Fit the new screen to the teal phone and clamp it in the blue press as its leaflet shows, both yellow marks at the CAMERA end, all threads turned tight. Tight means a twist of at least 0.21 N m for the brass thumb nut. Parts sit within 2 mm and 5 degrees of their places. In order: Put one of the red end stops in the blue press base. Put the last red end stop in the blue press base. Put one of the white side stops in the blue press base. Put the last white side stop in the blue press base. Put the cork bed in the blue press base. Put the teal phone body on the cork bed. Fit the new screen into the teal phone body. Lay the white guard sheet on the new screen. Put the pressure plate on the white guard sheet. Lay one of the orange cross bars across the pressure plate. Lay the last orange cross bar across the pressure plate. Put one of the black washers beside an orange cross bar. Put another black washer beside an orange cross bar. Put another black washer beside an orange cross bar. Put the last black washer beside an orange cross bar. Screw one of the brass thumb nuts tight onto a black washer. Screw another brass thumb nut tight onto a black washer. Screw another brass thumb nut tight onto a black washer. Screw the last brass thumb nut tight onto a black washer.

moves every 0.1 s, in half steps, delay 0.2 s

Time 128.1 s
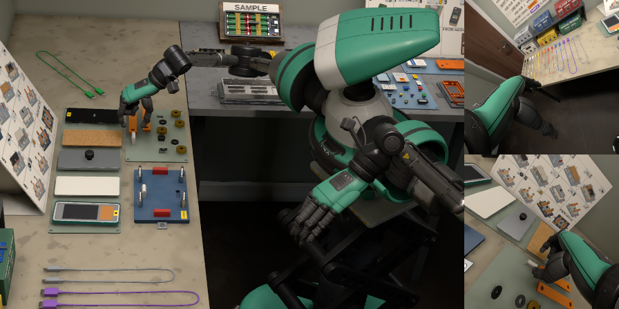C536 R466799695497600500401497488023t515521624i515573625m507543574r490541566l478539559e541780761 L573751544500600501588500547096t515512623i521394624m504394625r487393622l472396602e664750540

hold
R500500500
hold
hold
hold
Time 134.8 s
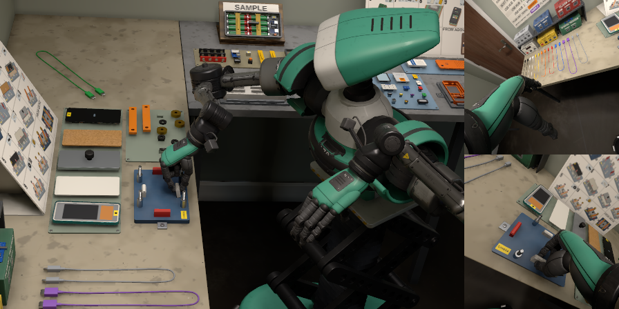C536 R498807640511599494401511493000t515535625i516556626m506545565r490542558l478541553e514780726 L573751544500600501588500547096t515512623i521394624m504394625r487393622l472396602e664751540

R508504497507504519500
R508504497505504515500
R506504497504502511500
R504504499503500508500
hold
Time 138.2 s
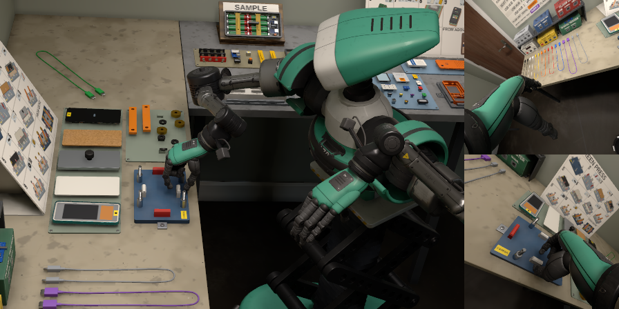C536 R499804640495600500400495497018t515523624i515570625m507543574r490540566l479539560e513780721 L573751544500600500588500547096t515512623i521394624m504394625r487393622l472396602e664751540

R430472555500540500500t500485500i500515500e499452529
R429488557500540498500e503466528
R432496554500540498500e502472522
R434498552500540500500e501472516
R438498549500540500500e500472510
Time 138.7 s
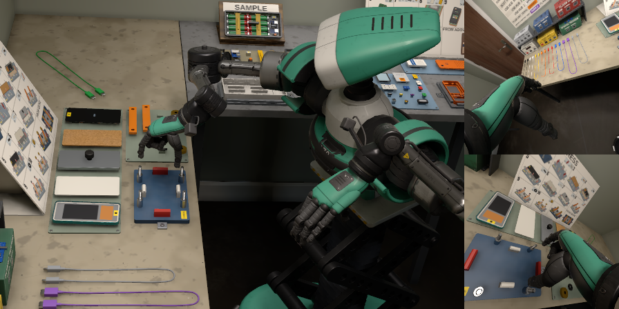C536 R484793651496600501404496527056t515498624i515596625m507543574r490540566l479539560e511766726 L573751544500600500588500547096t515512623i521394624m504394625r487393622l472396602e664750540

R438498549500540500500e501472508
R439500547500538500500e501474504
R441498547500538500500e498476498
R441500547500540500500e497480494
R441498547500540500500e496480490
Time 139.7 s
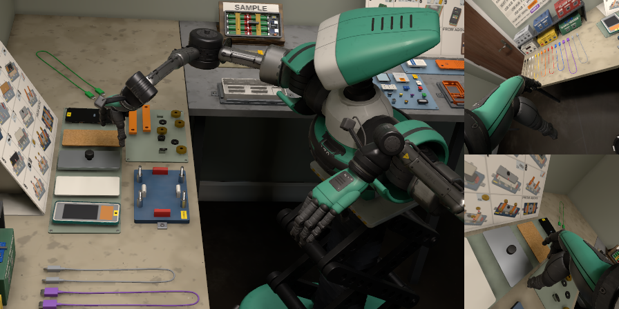C536 R453793676499600502445498584058t515497624i515596625m507543574r490540566l479539560e510754726 L573752544500600500588500547096t515512623i521394624m504394625r487393622l472396602e664750540

R434514552500538502500
R436524550500536502500
R450538539500530502500
R466546528500522502500
R482542513500514502500
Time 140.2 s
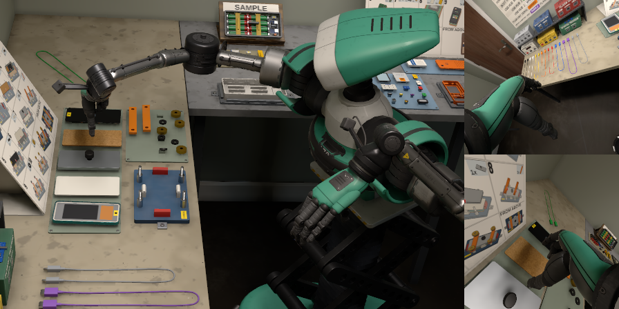C536 R436796689500600502477498597058t515497624i515596625m507543574r490540566l479539560e507753716 L573751544500600500588500547096t515512623i521394624m504394625r487393622l472396602e663751540

R493532505500510500500
R498516500
R500506500
R500500500500500502500
hold
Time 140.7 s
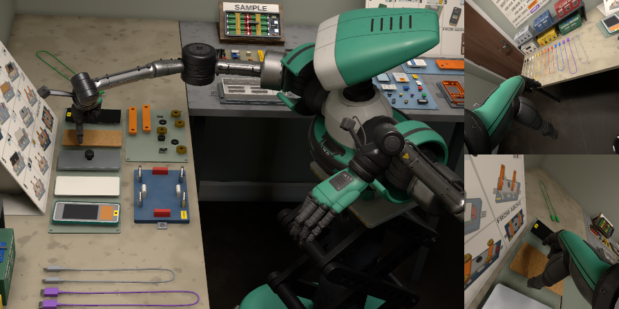C536 R431805692501600501490499599058t515497624i515596625m507543574r490540566l479539560e506757709 L573751544500600500588500547096t515512623i521394624m504394625r487393622l472396602e663751540

hold
hold
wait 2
R504514501497502496500
R508526501495502495500
R506532499
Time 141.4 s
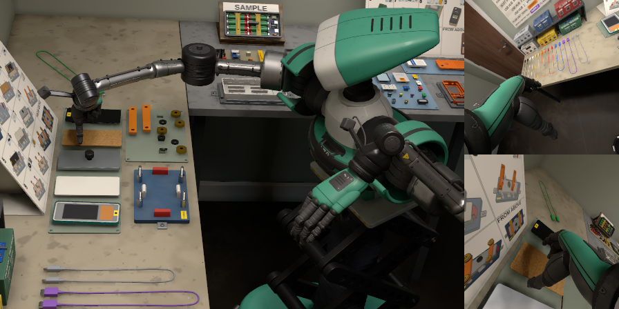C536 R431805692500600502490499599058t515497624i515596625m507543574r490540566l479539560e506757710 L573751544500600501588500547096t515512623i521394624m504394625r487393622l472396602e663751540

R502526500
R500516500
R500504500
hold
hold
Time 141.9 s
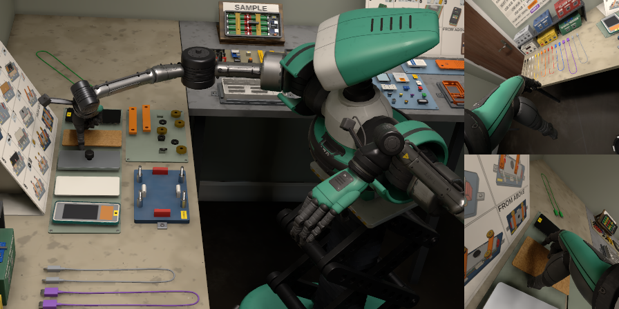C536 R432812692503600500491501600058t515497624i515596625m507543574r490540566l479539560e507760710 L573751544500600501588500547096t515512623i521394624m504394625r487393622l472396602e663751540

Rt500506500i500494500
Rt500511500i500489500
Rt500506501i500495501
Rt500501500i500499500
Rt500508500i500491500m500500499r500500499l500500499
Rt501516500i501483500m500500497r500500497l501500497
Rt501522499i501479499
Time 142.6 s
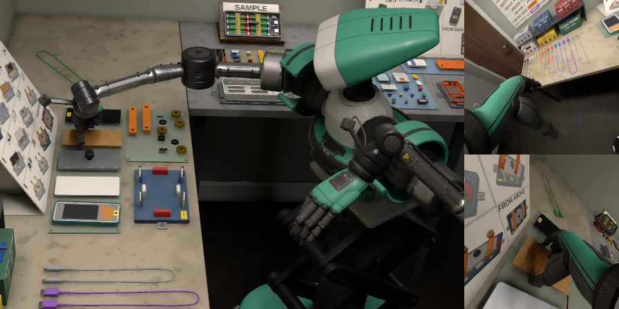C536 R432812692503600500491501600050t515502625i515591626m507543574r490540566l479539560e507760710 L573751544500600501588500547096t515512623i521394624m504394625r487393622l472396602e663751540

Rm500500497r500500497
Rt501522499i501479499m500500497r500500497l501500498
Rm500500497l500500498
Rm500500497r500500497l500500498
Rm500500497r500500497l500500498
hold
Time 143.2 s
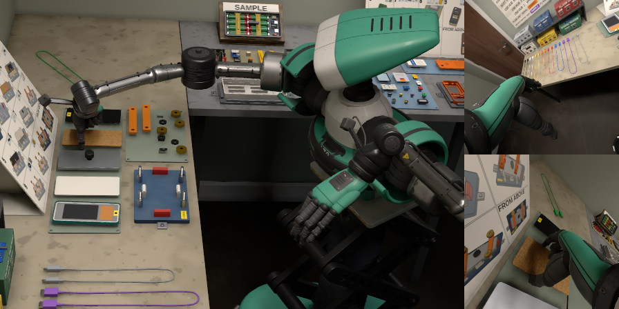C536 R432812692503600500491501600047t515504624i515589625m507544569r490540561l479539555e507760710 L573751544500600501588500547096t515512623i521394624m504394625r487393622l472396602e663751540

R500484500m500500497r500501498l500501498
R500460500
R505432495498494500500
R516414485500484500500t500522499m500501499r500501499l500501499e505460528
R529418471500472500500
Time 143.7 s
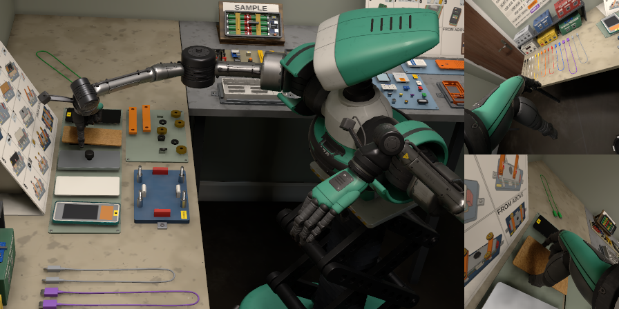C536 R432808692503600500491501600048t515504624i515589625m507544564r490540558l479540553e507759710 L573751544500600501588500547096t515512623i521394624m504394625r487393622l472396602e663751540

R545440454500464500500
R553468444498460500500m500501499r499501499l500501499
R555484442498460498500
R553494444500460498500
R551500444500460498500r500502499
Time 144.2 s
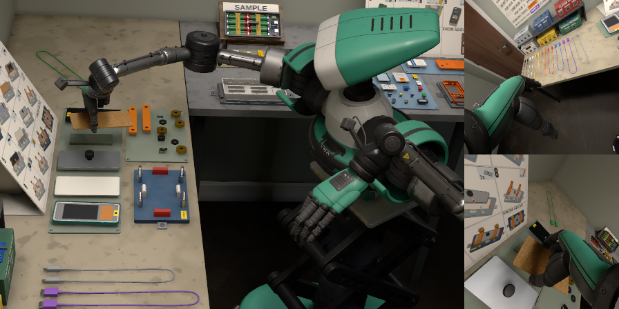C536 R440791684501600499466501594048t514504624i515589625m507545563r490541557l478541551e508752719 L573751544500600501588500547096t515512623i521394624m504394625r487393622l472396602e664751540

R550502447498460498500e505496517
R548500449498460498500
R548498449498460500500
R548500449500460500500
R546500451500460500500
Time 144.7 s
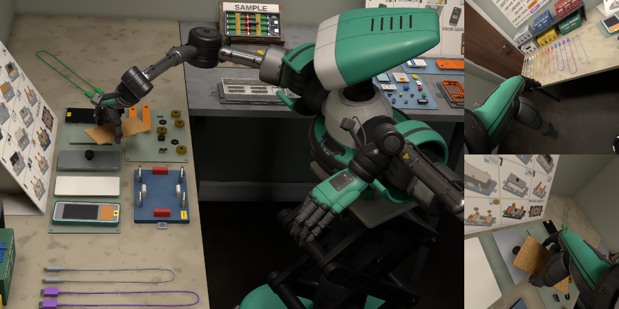C536 R453790670502600499435502576048t514504624i515589625m507545562r490543556l478542551e509752725 L573751544500600501588500547096t515512623i521394624m504394625r487393622l472396602e664750540

R546500449498460500500
R548500449498460498500
R550500449498460498500e500496502
R550498449500460500500e500494500
R550498447498460500500e499496496
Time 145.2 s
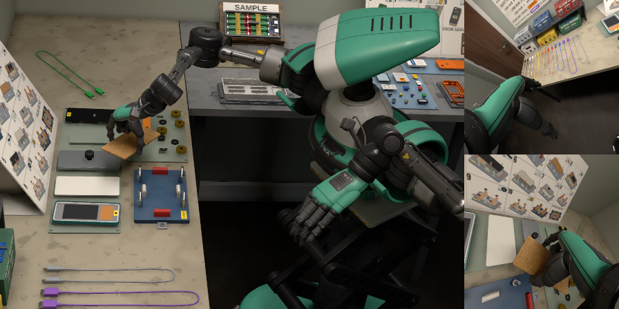C536 R465790657501600499412501548048t514504624i515589625m507545562r490543556l478542551e510753727 L573751544500600501588500547096t515512623i521394624m504394625r487393622l472396602e664750540

R553500444498460500500
R557502441498460500500
R558506439500460500500
R560512437500462500500
R550526447498470500500e494506479
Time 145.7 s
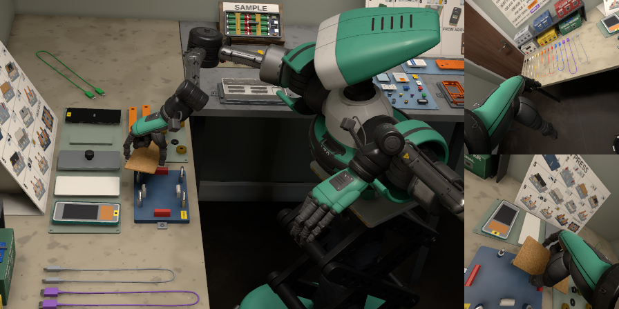C536 R479790643501600498401501514048t514504624i515589625m507545562r490543556l478542551e509753725 L573751544500600500588500547096t515512623i521394624m504394625r487393622l472396602e664750540

R531540466498480500500
R514546487498490498500
R506542497
R500528500500500500500
R500512500
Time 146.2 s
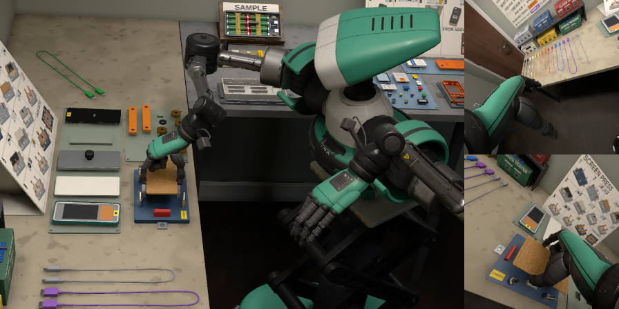C536 R489798632501600498400501491048t514504624i515589625m507545562r490543556l478542551e508755720 L573751543500600501588500547096t515512623i521394624m504394625r487393622l472396602e664750540

hold
hold
hold
hold
hold
hold
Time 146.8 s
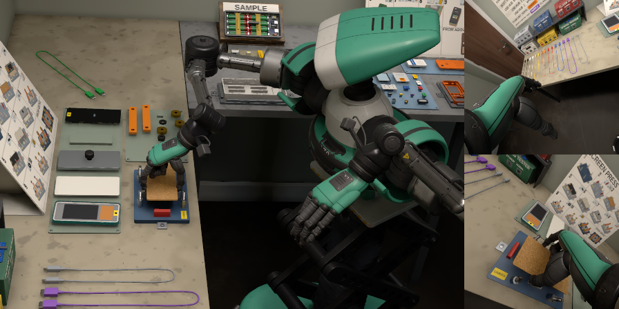C536 R489802632501600498400501491048t514504624i515589625m507545562r490543556l478542551e508757720 L573751544500600501588500547096t515512623i521394624m504394625r487393622l472396602e664750540

R500502500
R502506498
R504510497
R502510498
R502512498
R500512500
R500512500
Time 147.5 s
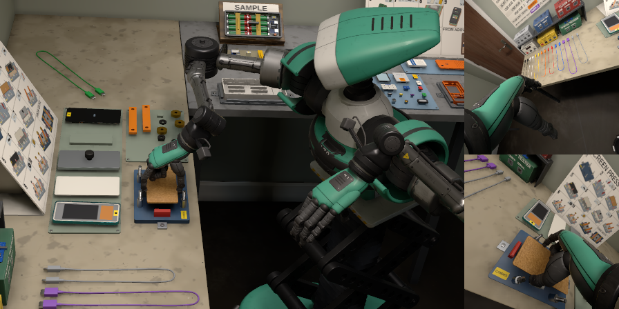C536 R490804631501600498400501491048t514504624i515589625m507545562r490543556l478542551e508758720 L573751543500600501588500547096t515512623i521394624m504394625r487393622l472396602e664750540

R500510500
R500510500
R500510500
R500510500
R500508500
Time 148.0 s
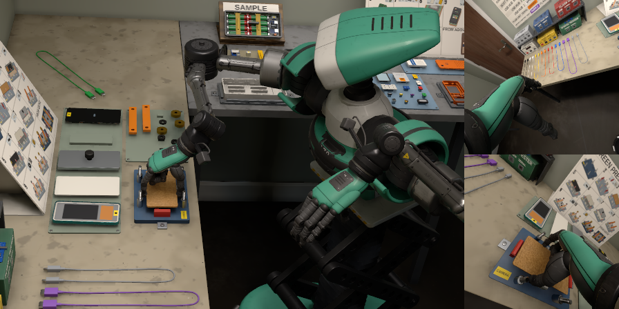C536 R490807631501600498400501491048t514504624i515589625m507545562r490543556l478542551e508759720 L573751544500600500588500547096t515512623i521394624m504394625r487393622l472396602e664750540

R500506502
R500506502
hold
hold
hold
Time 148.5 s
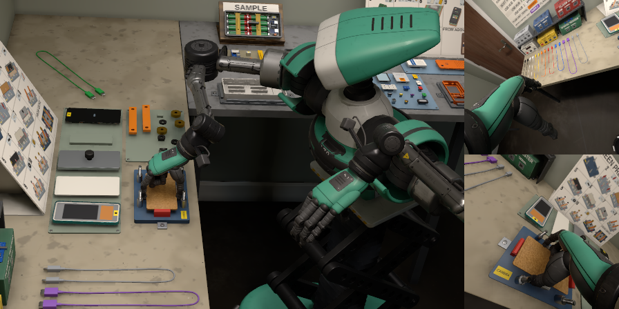C536 R489809631501600498400501491048t514504624i515589625m507545562r490543556l478542551e508760720 L573751544500600501588500547096t515512623i521394624m504394625r487393622l472396602e664750540

Rt501514500i501486500
Rt500503500i500497500
Rt500499500i500501500
Rt500499500i500501500
Rt500498500i500502500
Rt500498500i500502500
Rt500495500i500505500m500499503r500499502l500499501
Rm500499506r500496504l501498505
Rr500499505l500499503
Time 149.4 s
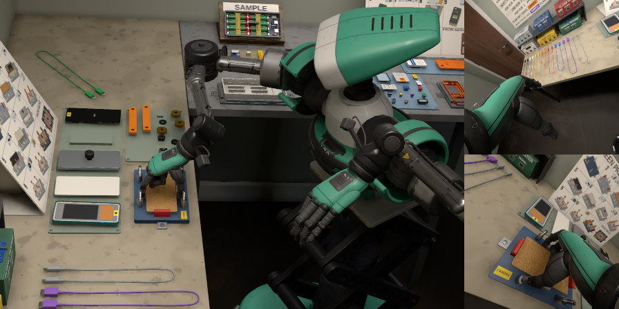C536 R489809632501600498400501491054t514500624i515592625m507545563r490543556l478542551e508760720 L573751544500600500588500547096t515512623i521394624m504394625r487393622l472396602e664750540

Rm500500506r500499503l501498506
Rm500500506r500501504
Rr500500504
Rl500500502
Rr500500502
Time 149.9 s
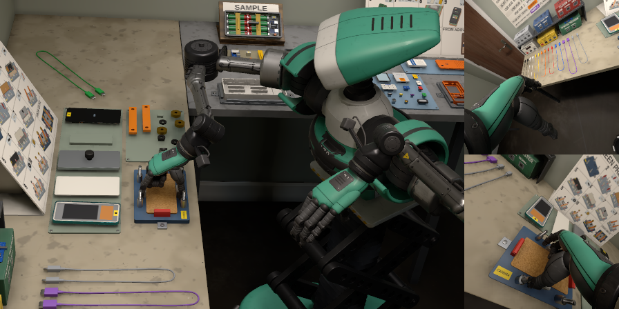C536 R490809632501600498400501491059t514496624i515596625m507544572r490541562l479539558e508760720 L573751544500600501588500547096t515512623i521394624m504394625r487393622l472396602e664750540

Rm499499501
R502492500r500499501
R502468500r500499501e498482500
R498444498500498502500e498472502
R491426497500492502500r500500501e500470502
R483428493500484500500e501472508
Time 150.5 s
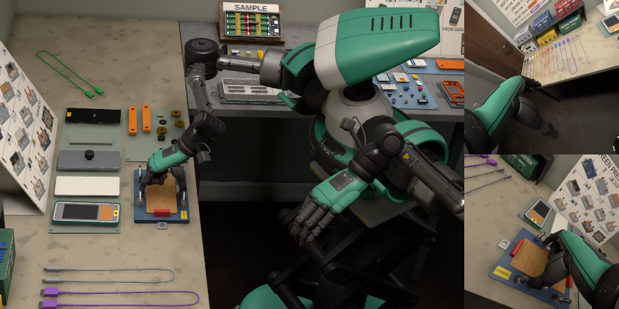C536 R490806631501600498400501491058t514496624i515596625m506543574r490540565l478539559e508759720 L573752544500600500588500547096t515512623i521394624m504394625r487393622l472396602e664750540

R472452489500472500500
R460474483500464500500
R456488481500462500500
R458492481500460502500
R460496483500460502500
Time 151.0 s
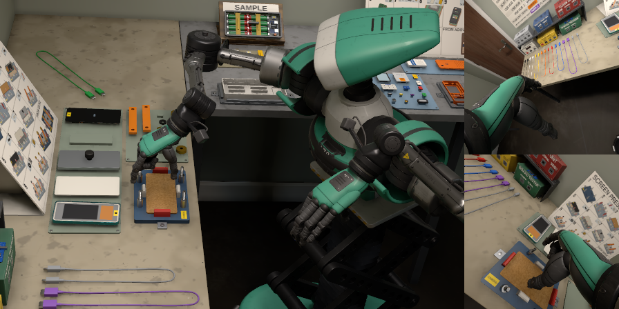C536 R483792628501600498405500470058t514496624i515596625m506543574r490540566l478539559e509753722 L573751544500600501588500547096t515512623i521394624m504394625r487393622l472396602e664751540

R463498484500460502500
R463500486500462500500
R465500486500462500500
R467498483500462500500
R467500483500460502500
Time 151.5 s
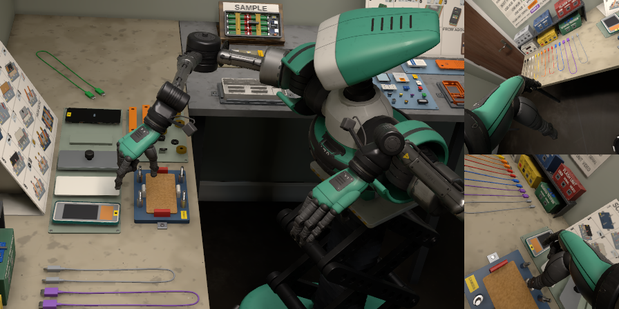C536 R473791624501600499421500439058t514496624i515596625m506543574r490540566l478539559e509754722 L573751544500600500588500547096t515512623i521394624m504394625r487393622l472396602e664751540

R465500486500460502500
R465502486500462502500
R467504485500462500500e496502474
R465508486500462500500
R465508486500460502500
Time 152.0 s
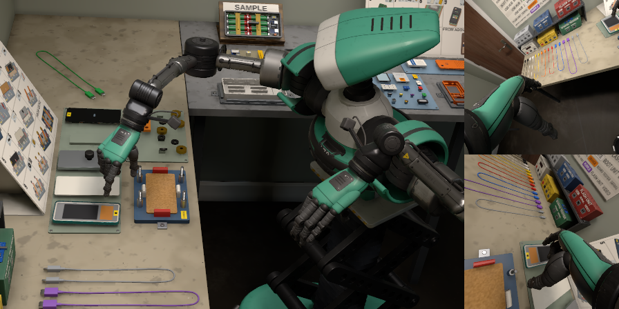C536 R464792620501600500447501415058t514496624i515596625m506543574r490540566l478539559e508756718 L573751544500600500588500547096t515512623i521394624m504394625r487393622l472396602e664751540

R467514485500460502500
R467520485500462502500
R467526485500462502500
R472534489502462502500
R478538492502464502500
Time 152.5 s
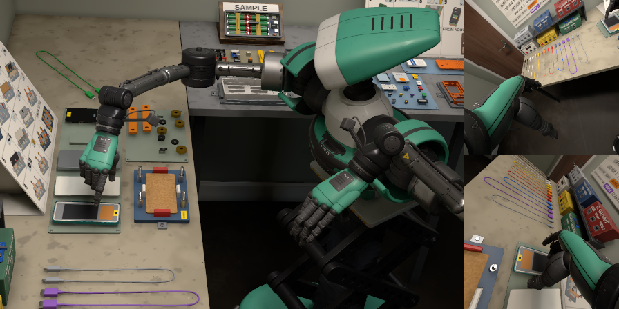C536 R456796616501600500480500402058t514496624i515596625m506543574r490540566l478539559e507758708 L573751544500600500588500547096t515512623i521394624m504394625r487393622l472396602e664750540

R487536494502472502500
R496528499500480500500
R500514500
hold
R500498500500500502500
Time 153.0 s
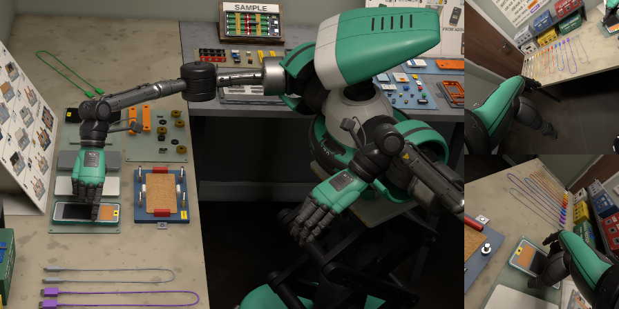C536 R452804614501600500506500400058t514496624i515596625m506543574r490540566l478539559e507762694 L573752543500600500588500547096t515512623i521394624m504394625r487393622l472396602e664750540

hold
hold
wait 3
R502512500500500498500t500501500
R502526498497500496500
R502530498
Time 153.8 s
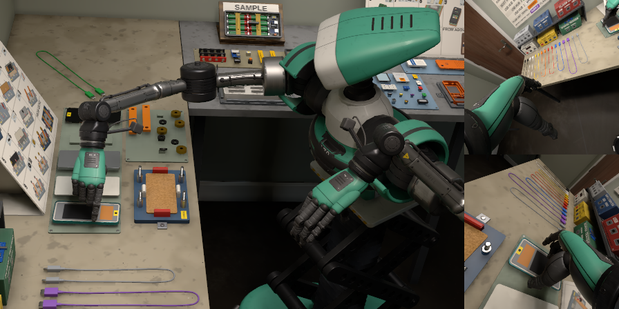C536 R452804614500600500506500400058t514496624i515596625m506543574r490540566l478539559e507762694 L573751544500600501588500547096t515512623i521394624m504394625r487393622l472396602e664750540

R500524498
R500512500
hold
hold
Rt500503500i500497500
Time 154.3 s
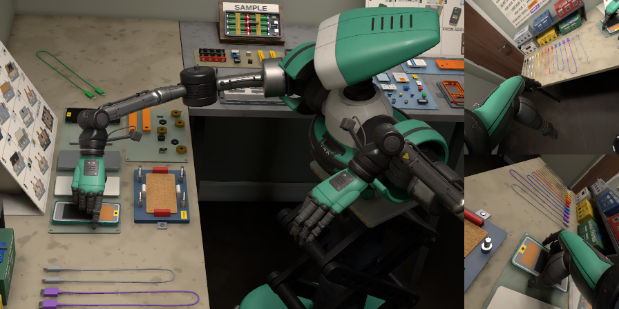C536 R452810613502600499506499400057t515497624i515596625m506543574r490540566l478539559e508765693 L573751544500600501588500547096t515512623i521394624m504394625r487393622l472396602e664750540

Rt500509500i500491500
Rt500504501i500497501
Rt501515501i501486501m501500498r500500498l501500499
Rt502528498i502473498m501500497r500500497l501500497
Rt502538494i503463494m500500497
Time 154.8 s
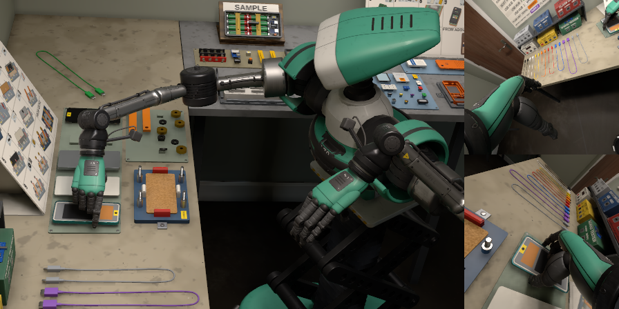C536 R452810613502600499506499400050t515502625i515592626m506543574r490540566l478539559e508765694 L573751544500600501588500547096t515512623i521394624m504394625r487393622l472396602e664750540

Rm500500497r500500497l501500497
R502500500t502537494m500500497r500500497
Rm500500497l501501498
Rm500500497r500500497l500500498
hold
R500498500m500500497r500501497l500500498
R500496500
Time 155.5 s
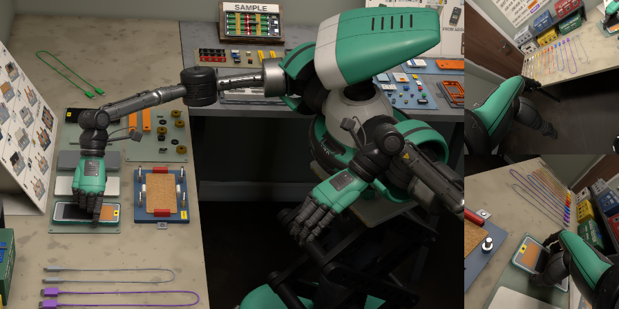C536 R452810613502600499506499400046t515505625i515589626m506543567r490540560l479540554e508765694 L573751544500600500588500547096t515512623i521394624m504394625r487393622l472396602e664750540

R500494500m500500497r500501498l500501498
R500488500
R500486500m500501498r499501499l500501499
R500484500
R500484502
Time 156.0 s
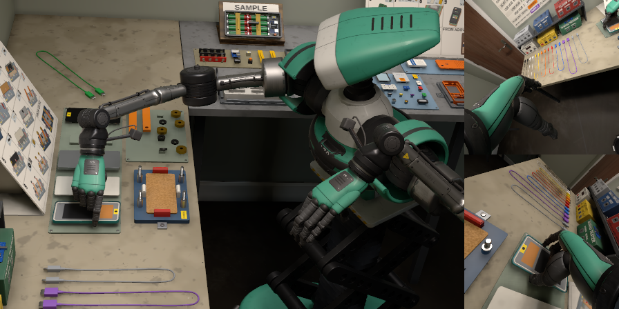C536 R452809613502600499506499400046t515505625i515589626m506543564r490541557l479540551e508765694 L573751544500600501588500547096t515512623i521394624m504394625r487393622l472396602e664750540

R500482502m500501500r500501499l500501500
R500484500
R502482500
R502478500
R500462500e496476501
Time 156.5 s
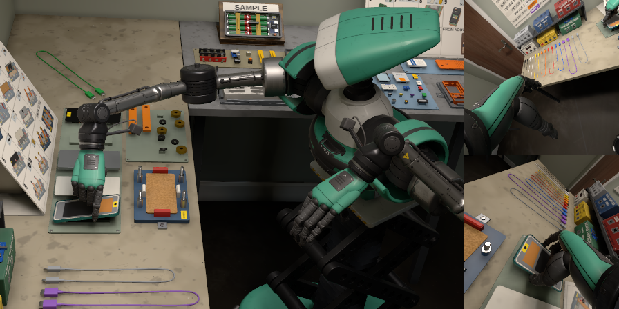C536 R452806613502600499506499400047t515505625i515589626m506545563r490542556l478542551e508763694 L573751544500600500588500547096t515512623i521394624m504394625r487393622l472396602e664750540

R500444502500502500500
R507432505500510500500
R516432507500518500500
R529450513502528502500
R538474518502534502500
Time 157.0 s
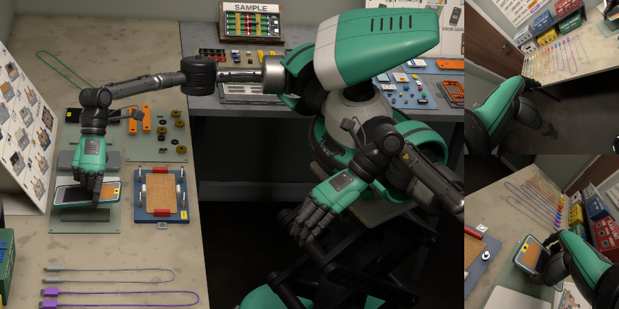C536 R453793614502600499502499400047t515505625i515589626m506545563r490542556l478542551e507758695 L573752543500600501588500547096t515512623i521394624m504394625r487393622l472396602e664751540

R540488519500538502500
R538492518500538502500
R537494516502538502500
R537496516502538502500e507486541
R535498514502538502500e506482532
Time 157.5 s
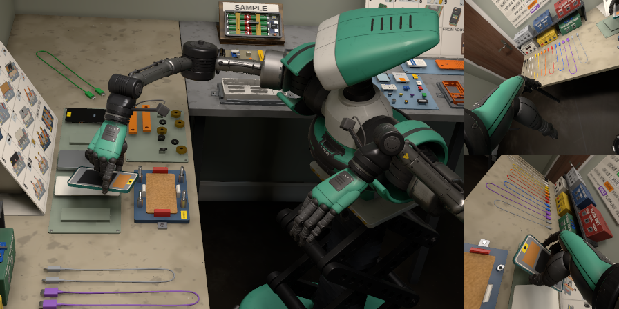C536 R462787618500600501470501405047t515505625i515589626m506545563r490542556l478542551e507755712 L573751544500600501588500547096t515512623i521394624m504394625r487393622l472396602e664751540

R533496515502540502500
R533498515502540500500
R531496515502538502500
R531500515502538502500
R531498515502540502500
